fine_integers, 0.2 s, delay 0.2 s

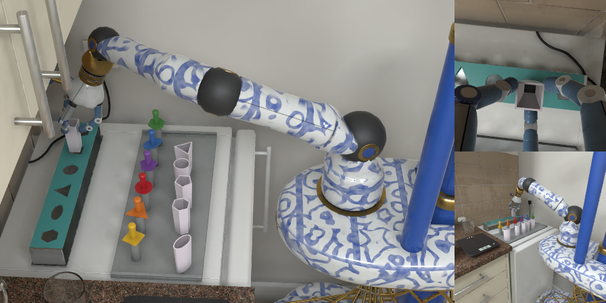R 732 -117 989, 42 6 -91, -36 -91 -22, 35, tips 0 -25 146, 22 13 146, -21 13 146. Base. Camera 278 1157 2091, 4 -74 -68, -100 -6 0
73200,-11696,98889,-28690,6068,-6156,3463,0,-2491,14642,2232,1298,14631,-2145,1326,14650,0,0,0

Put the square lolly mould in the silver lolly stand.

73144,-11697,94622,-28677,6062,-6210,1988,0,-2099,14545,1771,905,14427,-1717,1051,14505,1,-10,0
